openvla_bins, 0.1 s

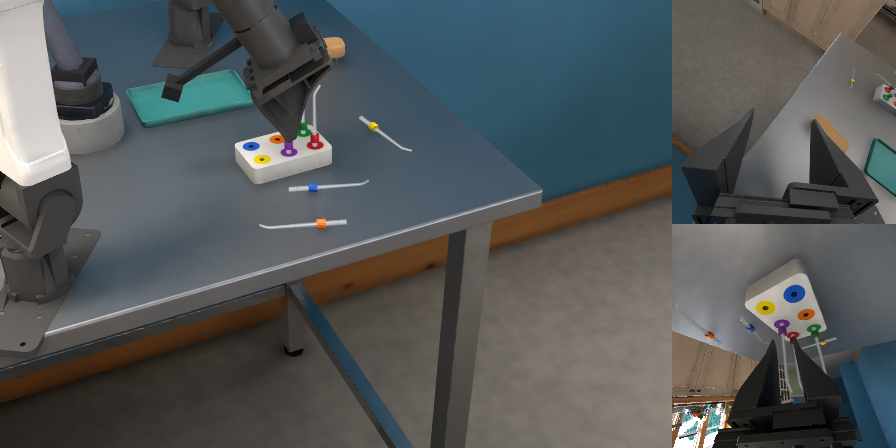R -60 -116 1141, 49 66 57, -16 -57 80, 23. L 20 -402 1419, 62 79 -6, -61 43 -67, 75. Camera 644, 0 -80 -60

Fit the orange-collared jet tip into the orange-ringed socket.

127 128 128 128 128 129 77 128 128 128 128 128 128 255
